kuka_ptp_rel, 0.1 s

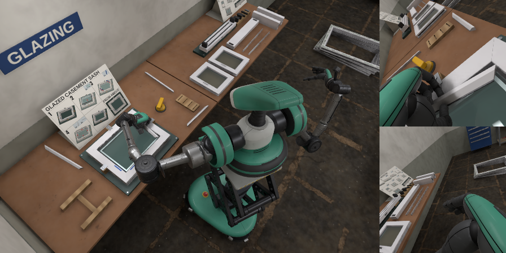R joints -16 29 98 135 81 -91 60, 253 -527 303, 78 35 -52, 41 -91 0, 96, tips 15 -12 123, 21 106 124, 4 106 125, -13 107 122, -28 104 102. L joints 106 92 -107 94 128 -63 -76, 443 422 62, 5 -3 -100, -43 90 -5, 4, tips 17 -33 107, 19 -59 108, 6 -45 63, -10 -43 56, -22 -42 50. Torso joints 203. Base. Camera -336 571 1263, 47 -27 -84, -43 -90 5

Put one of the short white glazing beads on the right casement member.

L: GRIP(5.6)
L: SET_thumb({thumb_x -0.2, thumb_y 1.1, thumb_z 0.0})
L: SET_index({index_x 0.1, index_y -1.4, index_z 0.1})
